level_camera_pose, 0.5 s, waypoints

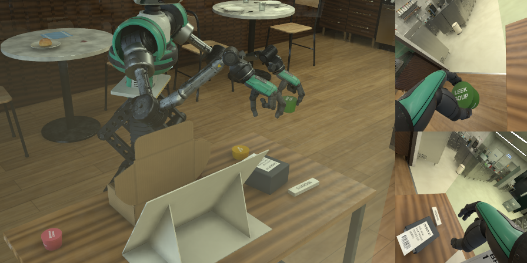R 225 587 1328, 9 100 -2, 97 -9 -21, 55, tips 15 12 125, 24 82 126, 6 81 125, -10 40 66, -21 39 59. L 391 726 1765, -1 100 1, -98 -1 17, 57, tips 15 -9 125, 24 -81 126, 6 -79 125, -10 -43 56, -22 -41 51. Base. Camera 888, 0 44 90, 100 0 0
R556647582509600498597491479055t500500500i500500500m500500500r500500500l500500500 L598681691499600501402499517057t500500500i500500500m500500500r500500500l500500500 B500500500

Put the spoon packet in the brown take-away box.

R584678582502600499573498432054m501500500r500500499 L598681691499600500402499517042t501480498i499511499m500510498r500501500l501500500
